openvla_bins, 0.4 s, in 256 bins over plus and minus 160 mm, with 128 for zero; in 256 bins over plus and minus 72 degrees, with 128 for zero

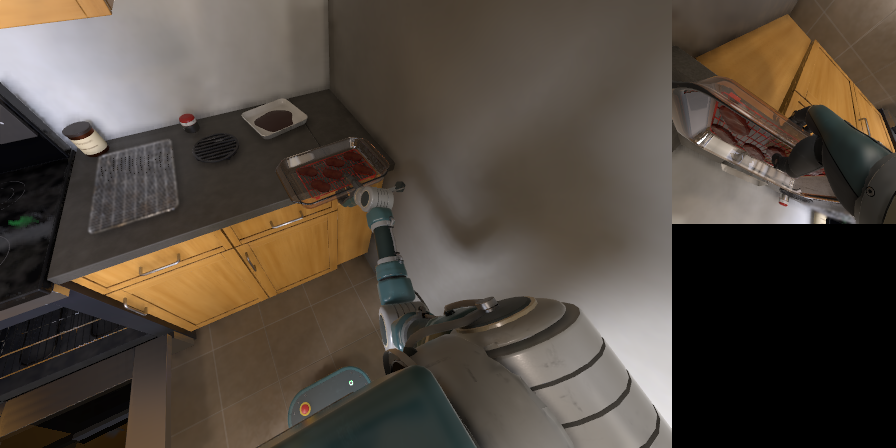R 36 -151 849, -45 -73 52, 1 58 82, 38, tips 15 28 124, 21 81 125, 4 81 125, -13 81 122, -27 80 109. Base. Head -25 55. Camera 1552, 0 -57 -82

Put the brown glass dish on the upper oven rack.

128 128 128 128 128 128 0 130 150 119 127 111 124 128 118 125 128 121 127 128 125 128 128 128 128 128 128
